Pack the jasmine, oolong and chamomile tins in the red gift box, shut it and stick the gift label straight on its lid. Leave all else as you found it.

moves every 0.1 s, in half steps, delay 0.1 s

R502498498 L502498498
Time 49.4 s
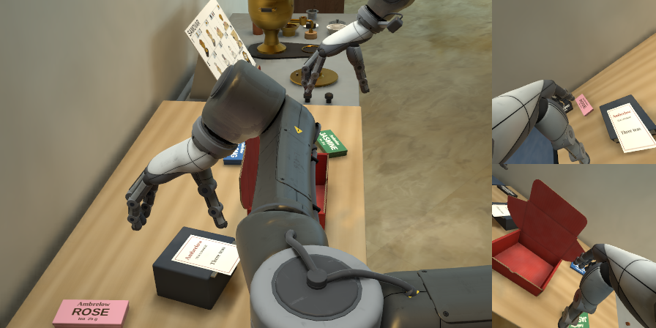C531 R544619530500600500401500514104t509490633i525612635m507613635r489613631e641521522 L471622421500600500599500486103t509510633i525388635m507387635r489387631e511584329

R502494498 L502494498
R502482498e496486502 L502484498e500486502
R502468498e494470504 L502468496e500472502
R504454498e496460502 L502454496e500460502
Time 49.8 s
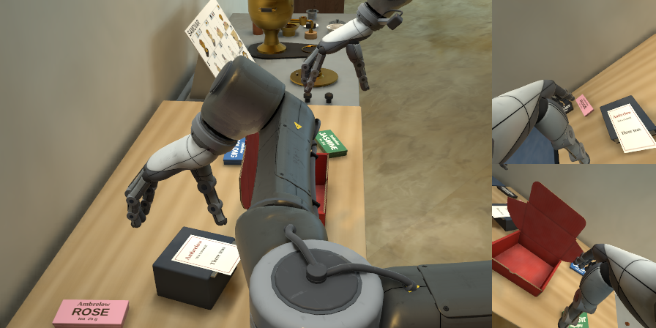C531 R544617530500600500401500514104t509490633i525612635m507613635r489613631e641520522 L471620421500600500599500486103t509510633i525388635m507387635r489387631e511583329

R504446496e500458498 L502448498e500456504
R502450496e498460500 L502452498e500458504
R502458498e494462504 L502458498e500462502
R502458500e494460504 L502458498e500460502
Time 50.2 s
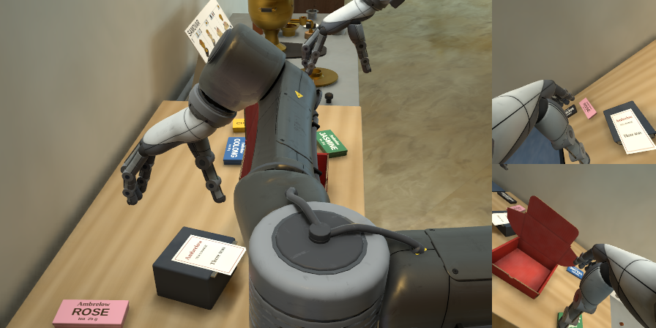C531 R544607529500600500401500514104t509490633i525612635m507613635r489613631e642510521 L471609421500600500599500486103t509510633i525388635m507387635r489387631e511573329

R502456498e494460502 L502456498e500460502
R502458498e494462502 L502458496e500462502
R502462496e494464504 L502462496e500464502
R502460498e494462504 L502460498e500462502
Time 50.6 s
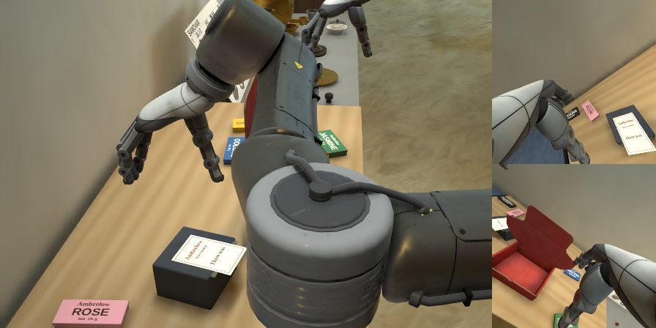C531 R544598530500600500401500514104t509490633i525612635m507613635r489613631e642501521 L471600421500600500599500486103t509510633i525388635m507387635r489387631e511564329

R502456498e496460504 L502458498e500462504
R504460498e494460504 L502460498e500464502
R504470498e488464508 L502470498e500468502
R502484498e490480508 Le500482502
